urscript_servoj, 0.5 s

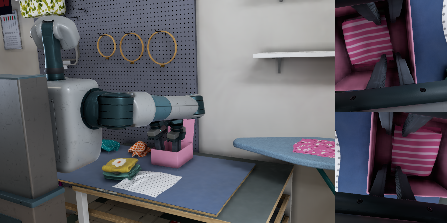R joints 83 12 -103 58 91 -65 -44, 773 -62 53, 11 10 -99, 99 0 11, 20. L joints 74 9 -83 55 74 -76 -44, 772 31 53, 11 -9 -99, -99 -1 -11, 23. Torso joints 649. Base. Camera -728 -898 657, 85 50 -20, 50 -87 -4
servoj([1.4487, 0.2107, -1.8014, 1.0080, 1.5897, -1.1417, -0.7609]) # right
rq_move(215) # right
servoj([1.2995, 0.1549, -1.4522, 0.9587, 1.2922, -1.3331, -0.7668]) # left
rq_move(210) # left
set_torso([0.649])
set_base([0.000, 0.000, 0.0000])

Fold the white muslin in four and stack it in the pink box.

servoj([1.5253, 0.2005, -1.7700, 0.9775, 1.6906, -1.2753, -0.8129]) # right
servoj([1.3730, 0.1401, -1.4042, 0.9270, 1.3711, -1.4676, -0.7957]) # left
set_base([0.000, 0.000, 0.0005])
